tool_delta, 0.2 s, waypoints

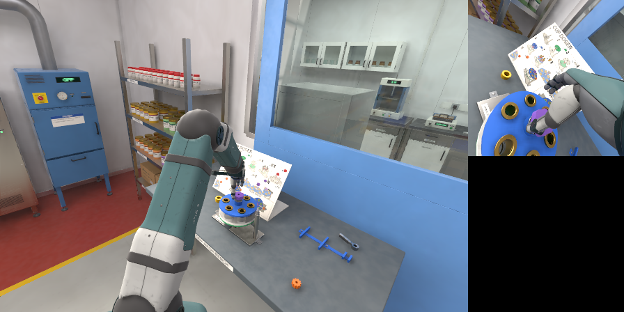R 38 548 871, 3 99 10, 28 -10 95, 82, tips 16 -4 124, 21 93 125, 4 93 126. Base. Camera 729, 2 40 92, 100 -5 0

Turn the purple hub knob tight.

R501520502500500500486t500505500i500500500m500500500 B500500500
